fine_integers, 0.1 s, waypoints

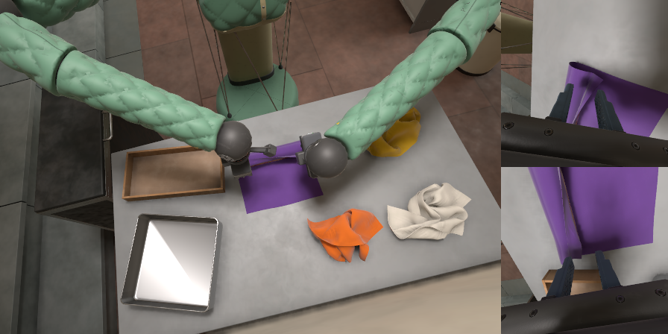R 726 -145 82, -10 0 -99, 99 1 -10, 34. L 733 46 77, -46 0 -89, 89 1 -46, 34. Base. Camera 1028 -109 830, -36 -2 -93, 21 97 -10
72643,-14531,8212,-21561,-21768,1084,3432,73299,4590,7728,-19387,-19672,4749,3439,0,0,0

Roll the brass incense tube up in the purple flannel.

73334,-15280,10867,-22047,-22249,17,3832,74271,4250,10342,-20600,-20805,2845,3858,3,-1,-7
